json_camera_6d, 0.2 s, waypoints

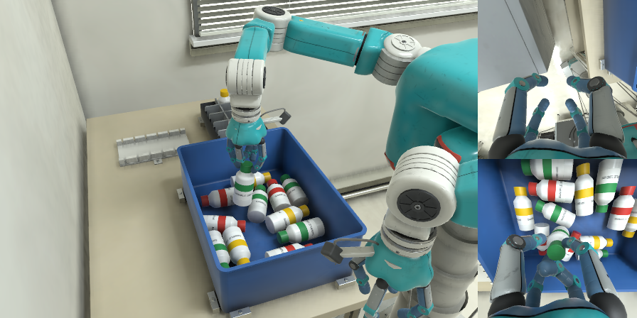R 17 13 871, 1 80 60, -47 54 -70, 1, tips 0 -31 123, 19 0 127, 0 -17 79, -19 0 127. L 207 200 550, 2 80 60, -72 -40 57, 43, tips 0 28 123, 28 0 123, 0 -28 123, -28 0 123. Base. Camera 693, -1 -80 -60
{"right": {"position": [0.017, 0.013, 0.871], "rotation": [0.885, 0.272, -0.379, -0.466, 0.537, -0.703], "gripper": 0.001, "thumb": [0.000, -0.031, 0.123], "index": [0.019, 0.000, 0.127], "middle": [0.000, -0.017, 0.079], "ring": [-0.019, 0.000, 0.127]}, "left": {"position": [0.207, 0.200, 0.550], "rotation": [-0.694, 0.446, -0.565, -0.719, -0.403, 0.565], "gripper": 0.043, "thumb": [0.000, 0.028, 0.123], "index": [0.028, 0.000, 0.123], "middle": [0.000, -0.028, 0.123], "ring": [-0.028, 0.000, 0.123]}, "base": [0.000, 0.000, 0.000]}

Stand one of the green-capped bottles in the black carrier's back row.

{"right": {"position": [0.017, 0.012, 0.870], "rotation": [0.885, 0.273, -0.378, -0.466, 0.536, -0.704], "gripper": 0.001, "thumb": [0.000, -0.032, 0.123], "index": [0.011, 0.000, 0.124], "middle": [0.000, -0.017, 0.079], "ring": [-0.011, 0.000, 0.124]}, "left": {"position": [0.207, 0.200, 0.550], "rotation": [-0.694, 0.446, -0.565, -0.719, -0.404, 0.565], "gripper": 0.042, "thumb": [0.000, 0.028, 0.123], "index": [0.028, 0.000, 0.123], "middle": [0.000, -0.028, 0.123], "ring": [-0.028, 0.000, 0.123]}, "base": [0.000, 0.000, 0.000]}
